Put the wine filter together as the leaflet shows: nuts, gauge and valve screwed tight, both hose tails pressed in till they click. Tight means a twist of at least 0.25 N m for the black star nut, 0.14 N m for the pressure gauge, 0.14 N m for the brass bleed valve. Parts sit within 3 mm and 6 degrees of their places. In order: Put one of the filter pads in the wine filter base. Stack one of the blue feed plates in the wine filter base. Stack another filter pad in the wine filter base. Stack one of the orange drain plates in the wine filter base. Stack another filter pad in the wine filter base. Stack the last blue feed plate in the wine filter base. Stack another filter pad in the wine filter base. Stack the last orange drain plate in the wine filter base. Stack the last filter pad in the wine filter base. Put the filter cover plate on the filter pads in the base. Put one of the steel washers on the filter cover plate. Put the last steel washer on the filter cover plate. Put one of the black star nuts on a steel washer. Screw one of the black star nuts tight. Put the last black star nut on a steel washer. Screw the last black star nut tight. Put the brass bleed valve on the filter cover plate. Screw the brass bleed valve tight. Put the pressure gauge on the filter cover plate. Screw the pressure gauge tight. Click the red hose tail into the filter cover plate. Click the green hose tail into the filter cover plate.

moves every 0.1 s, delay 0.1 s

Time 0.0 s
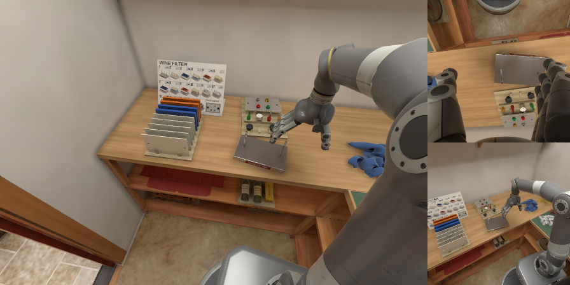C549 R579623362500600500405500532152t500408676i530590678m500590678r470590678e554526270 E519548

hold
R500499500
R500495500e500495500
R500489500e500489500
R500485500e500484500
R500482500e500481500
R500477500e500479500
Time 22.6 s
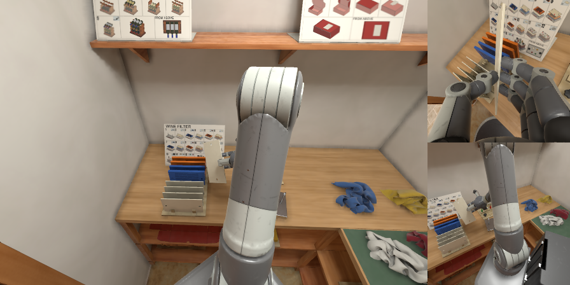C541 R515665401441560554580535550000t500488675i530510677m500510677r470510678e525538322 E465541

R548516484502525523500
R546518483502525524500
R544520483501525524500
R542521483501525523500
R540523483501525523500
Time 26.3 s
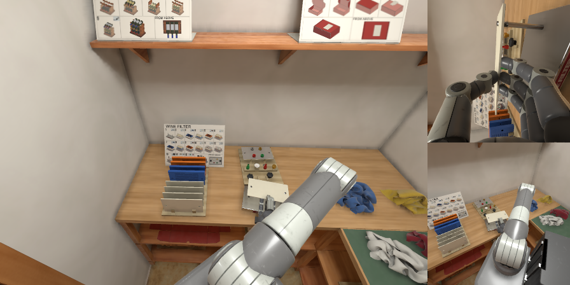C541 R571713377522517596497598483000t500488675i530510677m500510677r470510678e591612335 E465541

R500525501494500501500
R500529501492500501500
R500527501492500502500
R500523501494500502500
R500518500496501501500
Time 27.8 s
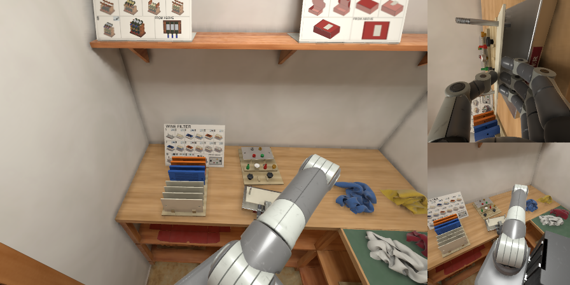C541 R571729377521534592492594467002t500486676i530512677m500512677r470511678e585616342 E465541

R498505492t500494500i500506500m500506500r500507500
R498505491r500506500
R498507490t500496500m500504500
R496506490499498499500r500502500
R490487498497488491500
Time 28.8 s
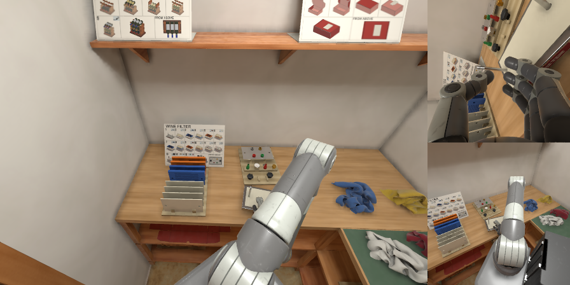C541 R559717377494540592533587464017t500479676i530519678m500519677r470520678e575598347 E465541

R462471522496471480500
R460472522497471480500
R459475523497471481500
R458477524497471481500
R457478524498471480500
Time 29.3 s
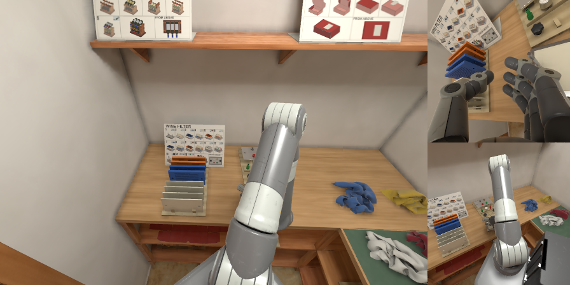C541 R537702388464554576577564492017t500479676i530519678m500519677r470520678e545569350 E465541

R456479525498471480500
R454481525498471480500
R454483525498471480500
R453485525498471480500
R453487525499471480500
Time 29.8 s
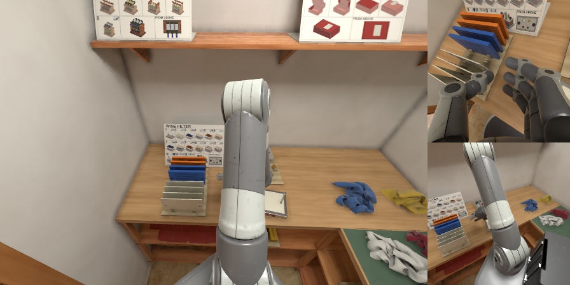C541 R512691401452573549587531538017t500479676i530519678m500519677r470520678e517551340 E465541

R452489525499471480500
R452490525499472479500
R451493525500472479500
R450497524500472479500
R452502522500472478500
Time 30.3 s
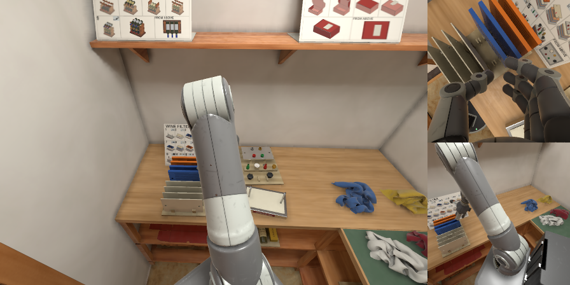C541 R485686414464590524559502581017t500479676i530519678m500519677r470520678e495549335 E465541

R453507521501472477500
R456518517502474477500
R462528512502477479500
R477534507502485486500
R492534502501494494500
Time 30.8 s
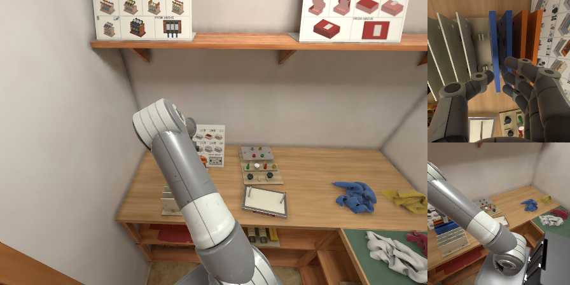C541 R461693425495599514509486599017t500479676i530519678m500519677r470520678e467565336 E465541

R501522499501498498500
hold
hold
hold
hold
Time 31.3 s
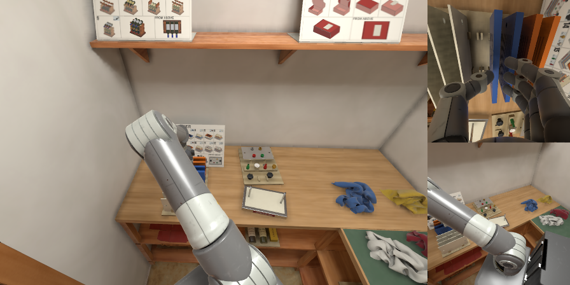C541 R459702426501599516502484599017t500479676i530519678m500519677r470520678e462572338 E465541

hold
R500509499
R500516499
R500515500
R500510500
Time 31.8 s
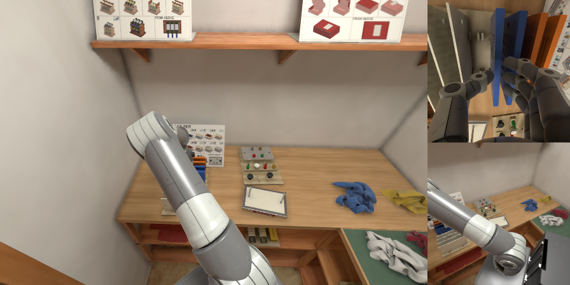C541 R459706425501599516502484599017t500479676i530519678m500519677r470520678e462574339 E465541

R500509498
R500508497
R500508497
R500508497
Ri500501500
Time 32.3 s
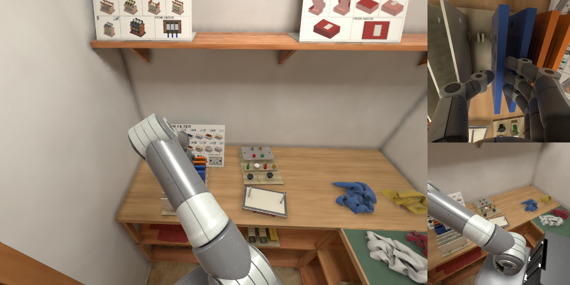C541 R459711424501599516502484599017t500479676i530519678m500519677r470520678e461576340 E465541

hold
hold
Rt500504500i500496500m500497500r500495500
R500500501
Rt500504500m500496500r500495500
R501500501t500499500i500496500m500496500r500499500
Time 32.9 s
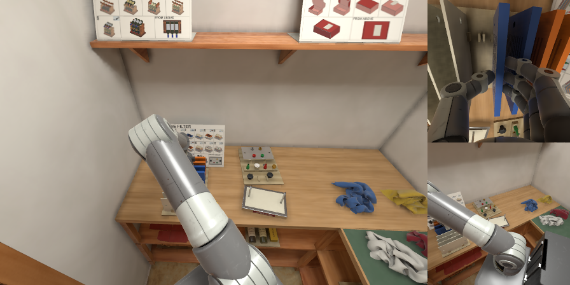C541 R459712424501599516502484599013t500481676i530517678m500517677r470517678e461577341 E465541

Rt500499500i500501501m500496501
Rt500505499i500499500m500500499r500497499
Rt500513495i500496498m500497498r500494498
R500500500t500520491i500492496m500493496r500490496
Rt500519491i500491496m500491497r500489496
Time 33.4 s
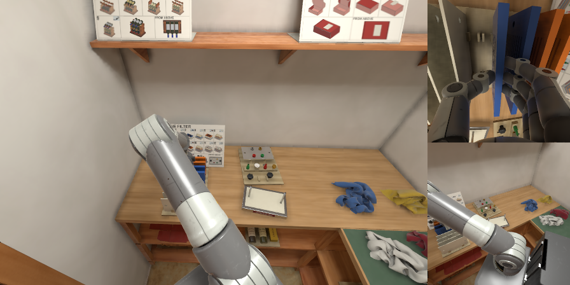C541 R459712424501599516502484599009t500483675i530516678m500516677r470515678e461577341 E465541

R500497500i500490497m500491497
R500493500t500518492r500489496
R500486500
R500477500i500491496
R500463500
R500452500e503476483
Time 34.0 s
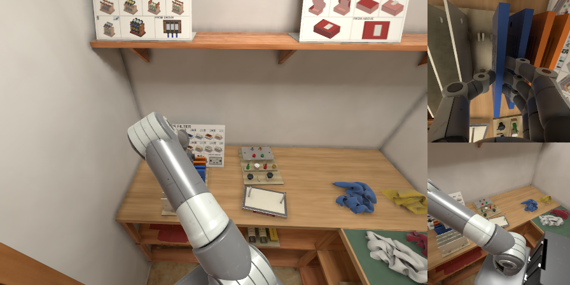C541 R459707424501599516502484599008t500483675i530515678m500515677r470515678e462573339 E465541

R500447500e503476481
R501448499499501501500
R504450498500504505500
R512453497501508510500
R524461492502514518500
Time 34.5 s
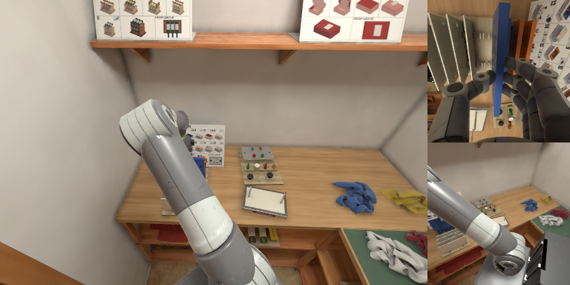C541 R460679424497599517505484598008t500483675i530515677m500515677r470515678e467559329 E465541

R534471488503519524500
R541480486503521526500
R544486484503522527500
R545493482502521526500e548482493
R546497481502520525500e540490497
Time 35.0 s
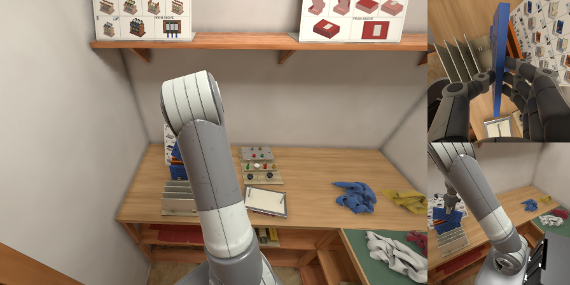C541 R477665418465589529545489589008t500483675i530515677m500515677r470515678e494541322 E465541

R547501482502521526500
R549503482502522527500
R549505481502522526500
R549508480502522526500
R547510480503522526500
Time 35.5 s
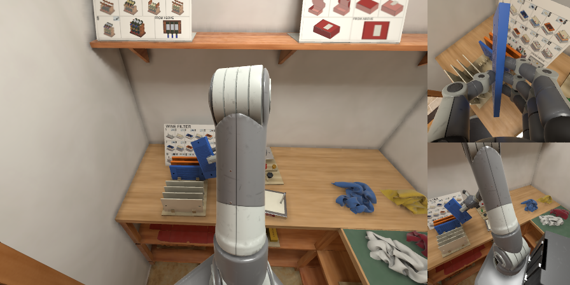C541 R503665408443564552576517563008t500483675i530515677m500515677r470515678e514539324 E465541

R547511481503522526500
R547513480502521526500
R546515480502521526500
R544517480502522525500
R543519480502522525500
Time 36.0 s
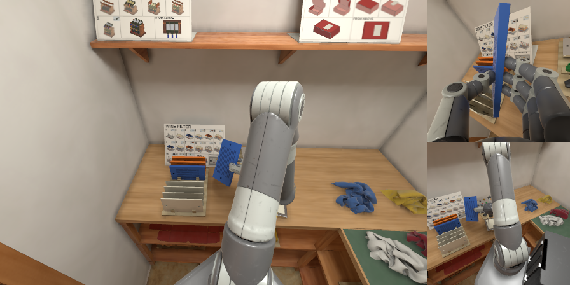C541 R529671398447533578579554530008t500483675i530516677m500515677r470515678e538553339 E465541

R541520481503522526500
R541521481503522526500
R539524482502522525500
R537526482502522525500
R534529483503523525500
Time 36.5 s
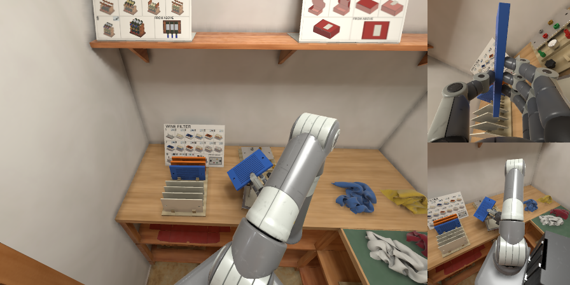C541 R553682388475511596551586503008t500483675i530515677m500515677r470514678e569578342 E465541

R531531483502523524500
R525535485502523524500
R520537488502522522500
R512534492501516515500
R505528496500508507500
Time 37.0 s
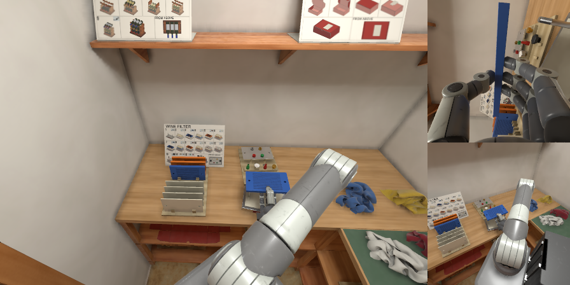C541 R570701379516505599506600494008t500483675i530515677m500515677r470514677e589606336 E465541

R500516498500503503500
hold
hold
hold
R500500500i500492498m500491497
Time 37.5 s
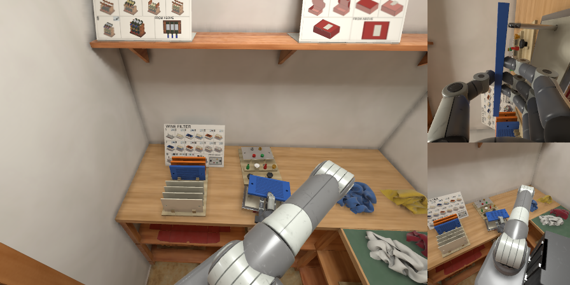C541 R572709378523506597498600494008t500483675i530515677m500515677r470514677e591615336 E465541

hold
R500501500
R499504501501499499500
R499506502502499499500
R500505501
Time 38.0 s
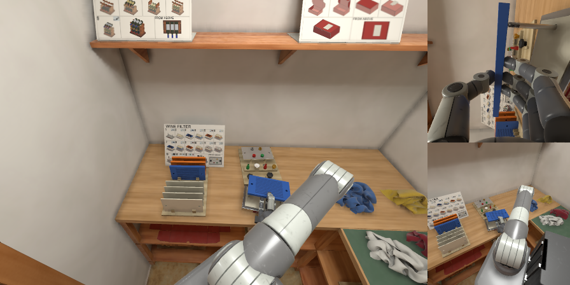C541 R572710378522506597499600494008t500483675i530515677m500515677r470514677e591616336 E465541

R501504500
R500503501
R500502501
R499501500
R499501499
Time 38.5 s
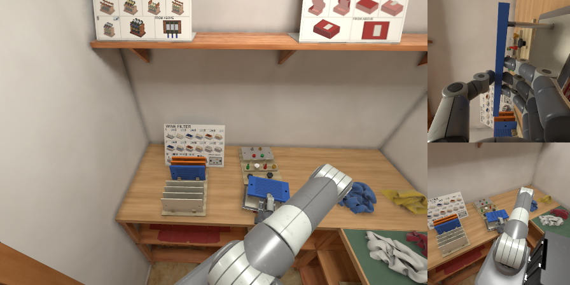C541 R572712379522505597499600495008t500483675i530515677m500515677r470514677e592619335 E465541

R499501498500501499500
R500501499
R500502500501500500500
R500502500
hold
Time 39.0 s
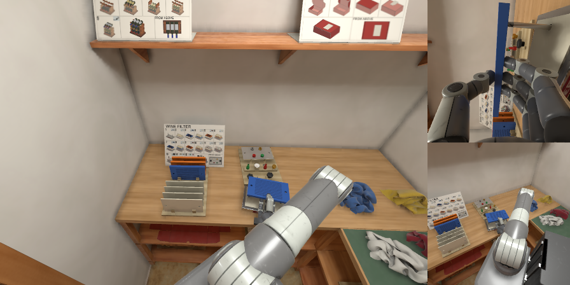C541 R572713378523505597500600495008t500483675i530515678m500515677r470514677e592621335 E465541

R500500500
hold
hold
R500511500500499500500
R500522500499499500500
R500525500e502523496
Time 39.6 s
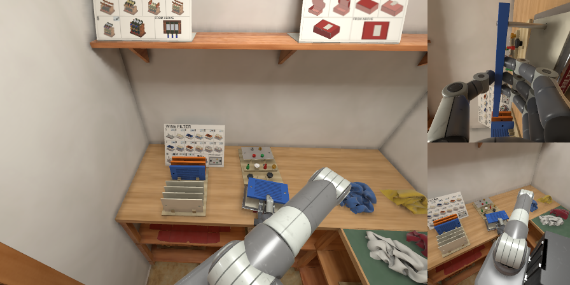C541 R572717379522505597500600495008t500483675i530515678m500515677r470514677e592623335 E465541

R500523500e508520489
R500518500499500500500e506516490
R500513499e500511498
R499507500e498505502
R499502500e500501500
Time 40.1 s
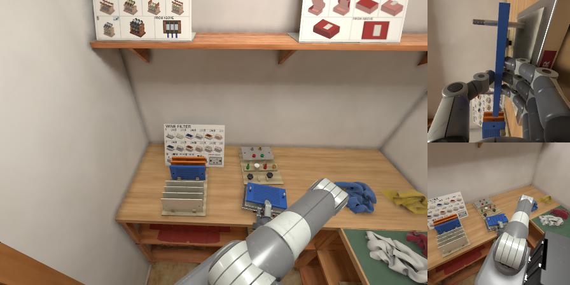C541 R572727378522506597500600493008t500483675i530515678m500515677r470514677e593633332 E465541

hold
hold
R500499500495500502500t500514494i500494498m500493497r500493498
R500498500491501503500t500505498i500498499m500498499r500498499
R499498499490501503500t500499500i500501500m500501500r500501500
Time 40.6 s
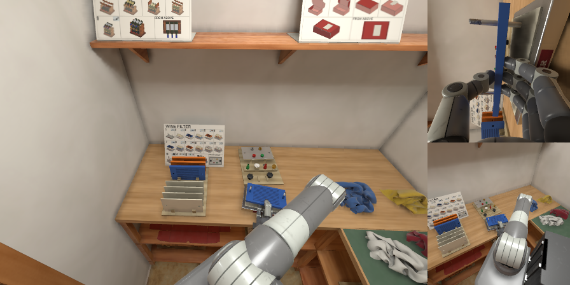C541 R572728379522512597498599488009t500483675i530515678m500515677r470514678e592631334 E465541

R499501497489500503500t500498500i500502500m500502500r500502500
R499504495489500503500t500498500i500502500m500502500r500502500
R499505493490501502500
R498505493493500502500
R498505492496500501500
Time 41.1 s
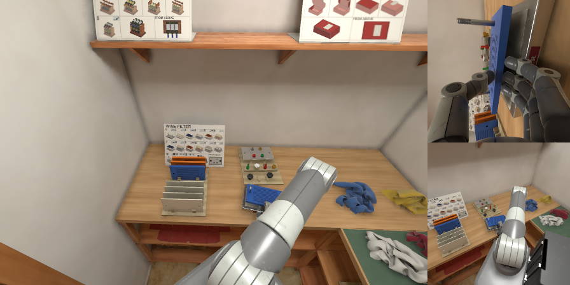C541 R571730376521531593493595470014t500480676i530519678m500518677r470517678e585619343 E465541

R498507490
R496504489499498499500m500499500
R492486496497487493500t500499500m500499500r500500499
R488466504495475487500i500501500m500501500r500501500
R482460507495470483500
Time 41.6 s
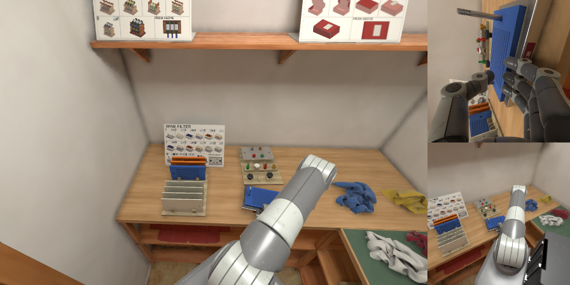C541 R568727373511535593504593464015t500480676i530519678m500518677r470518677e583617344 E465541

R476461507496468483500t500499500m500502501
R472464507497468483500r500501500
R468466508498469483500
R464467509498468483500
R461469508499468483500
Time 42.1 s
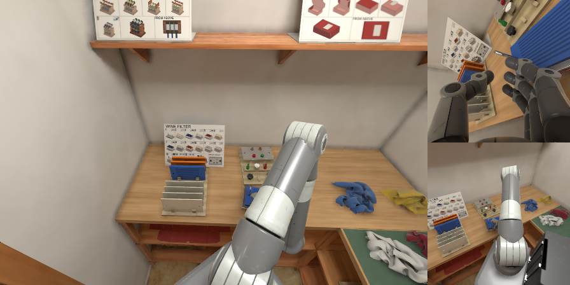C541 R552707376470545584553581475018t500479676i530520678m500520678r470519678e566586349 E465541

R458472508500468482500
R456474508500469482500
R453475508500469482500
R451477507501469482500
R450480507501469482500
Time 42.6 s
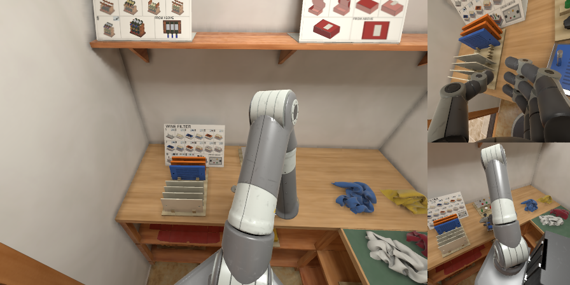C541 R530694379447559561579560512018t500479676i530520678m500520678r470519678e537560345 E465541

R449482506501469482500
R448484506501470482500
R447486505502470481500
R447489504502470480500
R447492503502471480500
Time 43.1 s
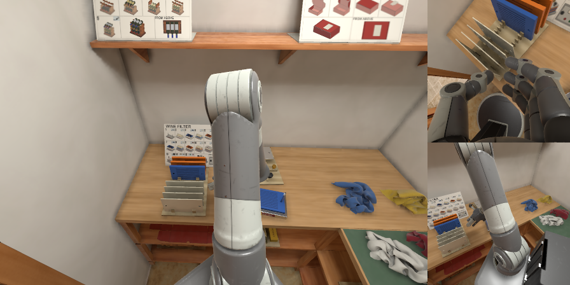C541 R499685382446580527571527564018t500479676i530520678m500520678r470519678e510543330 E465541

R448496502502472480500
R449500501502473480500e470496482
R451505499503474479500e473500488
R453510497503474479500e470504492
R457519494503475478500e461512497
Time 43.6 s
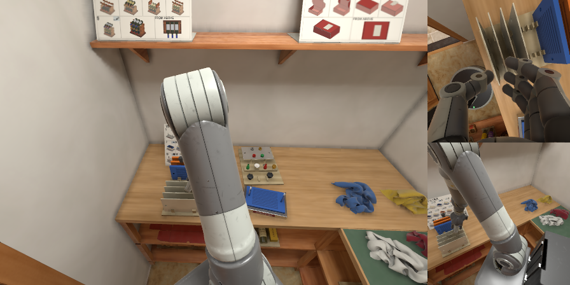C541 R471685382472596508534502594018t500479676i530520678m500520678r470519678e492539318 E465541

R463528491504477477500e451519498
R474533492503484482500e455522502
R488534494502492490500
R499524497501497496500
hold
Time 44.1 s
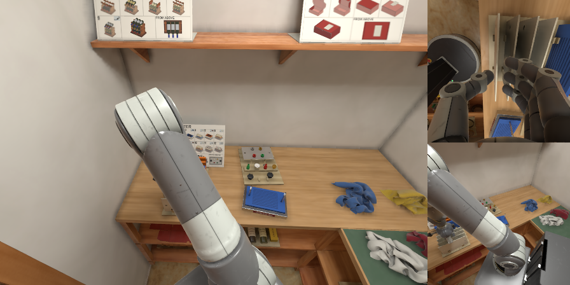C541 R458701378500600508502492600018t500479676i530520678m500520678r470519678e471549319 E465541

hold
R500500499
Rt500502500i500497500m500497500r500498500
R501507500t500503499i500498499m500497499r500499500
R501514499t500501500i500498500m500498500
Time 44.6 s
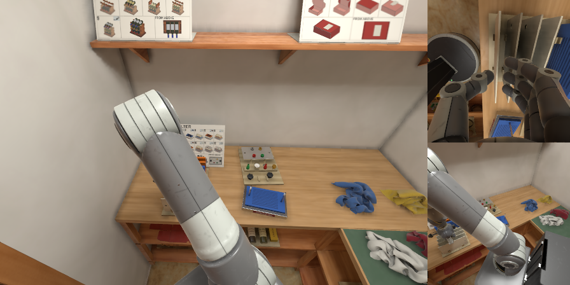C541 R458702378500600508502492600016t500479676i530518678m500519678r470518678e470550320 E465541

R500515499t500504498i500498499m500497499r500498499
R500511500t500501500i500499500m500499500r500499500
R500509500t500503499i500499500m500498499r500498500
R500509499t500508498i500496499m500496499r500496499
R500509499t500511496i500494498m500494498r500494498
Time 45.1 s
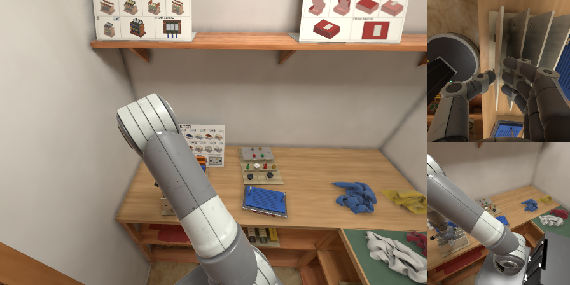C541 R458709378500600508502492600011t500482675i530517678m500516678r470517678e468554324 E465541

R500509499t500498501i500501501m500501501r500500501
R500507499
Rt500492504m500504502r500503502
Rt500496502m500502501
Rm500501500r500501500
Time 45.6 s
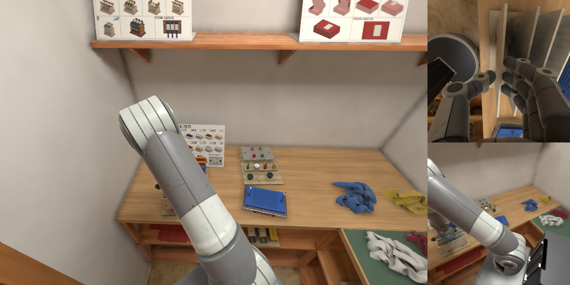C541 R458713377500600508502492600011t500482676i530516678m500516678r470516678e467556326 E465541

hold
Rt500506500i500495500m500494500r500494500
hold
Rt500506500i500494500m500494500r500494500
Rt500506500i500494500m500494500r500494500
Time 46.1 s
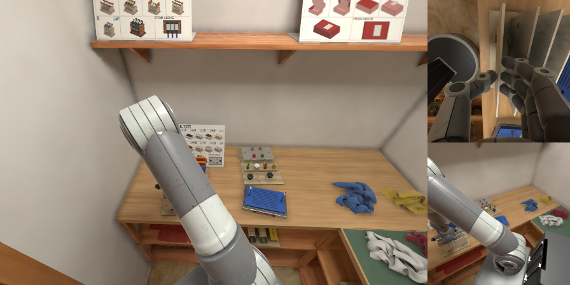C541 R458713377500600508502492600003t500486676i530513678m500512679r470512679e467556326 E465541

Rt500502499i500499499m500498499r500498499
Rt500509495i500496497m500495497r500495497
Rt500517491i500493496m500491495r500491495
R500500501t500520490i500490496m500489495r500489495
hold
hold
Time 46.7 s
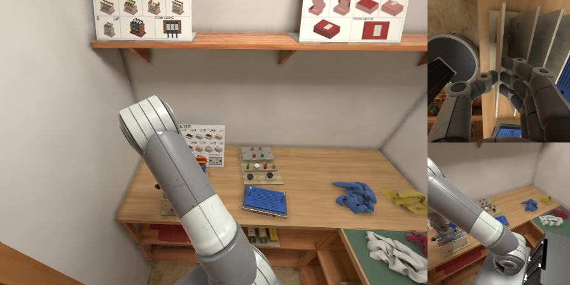C541 R458713378500600508502492600000t500488675i530510677m500510678r470510678e467556326 E465541

R501497500
R501494500
R500487499
R500478499
R500465500
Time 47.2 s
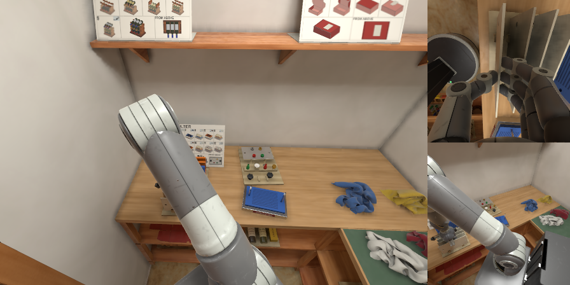C541 R458711378500600508502492600000t500488675i530510677m500510678r470510678e468554324 E465541

R500454500
R500448500
R501448500500501500500
R506451502500504505500
R513456504500508511500
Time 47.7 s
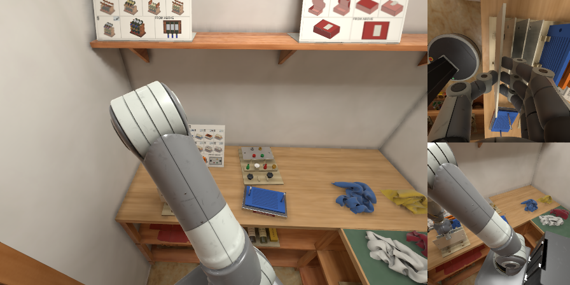C541 R458685378499600509503491600000t500488675i530510678m500510678r470510678e476541309 E465541

R523466506500513516500e542481487
R531476506500516519500e541486492
R534484506500517521500
R538489505499518521500
R542492505499519521500
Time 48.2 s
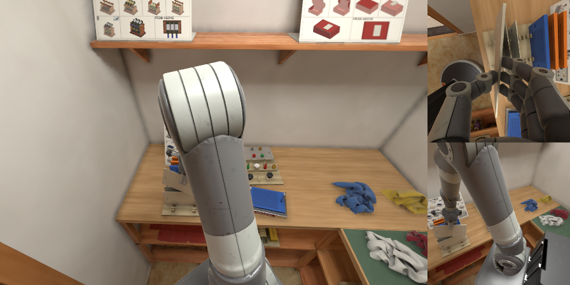C541 R468668380475596513526494596000t500488675i530510678m500510678r470510678e499531303 E465541

R546495505500521522500
R550498505499523523500
R552501504499524523500
R553504504499524523500
R552507503499524523500
